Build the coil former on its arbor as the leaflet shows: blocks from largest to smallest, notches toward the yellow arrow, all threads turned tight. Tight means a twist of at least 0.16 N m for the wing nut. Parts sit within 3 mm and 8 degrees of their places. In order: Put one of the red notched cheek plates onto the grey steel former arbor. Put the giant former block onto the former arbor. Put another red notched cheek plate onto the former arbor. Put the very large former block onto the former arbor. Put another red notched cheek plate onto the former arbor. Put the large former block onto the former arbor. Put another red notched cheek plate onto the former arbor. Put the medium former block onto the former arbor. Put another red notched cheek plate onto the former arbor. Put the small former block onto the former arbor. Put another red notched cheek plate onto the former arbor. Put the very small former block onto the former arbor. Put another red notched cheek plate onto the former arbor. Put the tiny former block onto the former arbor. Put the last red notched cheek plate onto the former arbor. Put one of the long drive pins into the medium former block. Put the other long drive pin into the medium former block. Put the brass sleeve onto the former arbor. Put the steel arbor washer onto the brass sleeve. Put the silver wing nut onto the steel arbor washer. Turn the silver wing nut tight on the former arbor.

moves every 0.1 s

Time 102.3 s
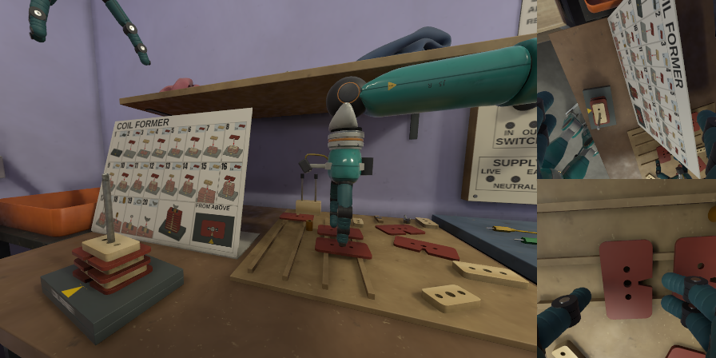C506 R534534330500600500531500595064t500459645i512540646m488540646e600473296 L418449338504599514559486579126t500575645i512426647m488426647e392428269 E497506

hold
hold
hold
R499505500
R499510499
R499514498
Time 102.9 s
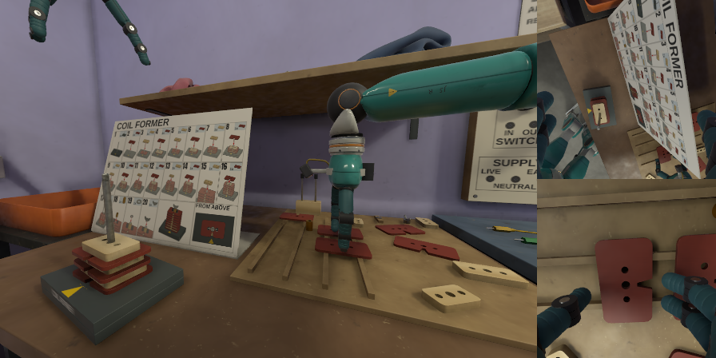C506 R534536330500600500531500595064t500459645i512540646m488540646e601474296 L418449338504599514559486579126t500575645i512426647m488426647e392428269 E497506

R499515498
R499513498
R500509499
R500505499
R499501498
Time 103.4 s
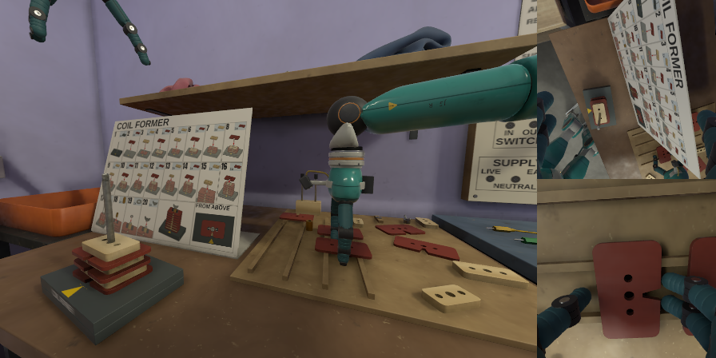C506 R534542329500600501531499595065t500459645i512540646m488541646e601477296 L418449338504599514560486579126t500575645i512426647m488426647e392428269 E497506

R499501498
R500501500
R501501501
Rt500504500i500496500m500496500
Rt500505500i500495500m500495500
Rt500505500
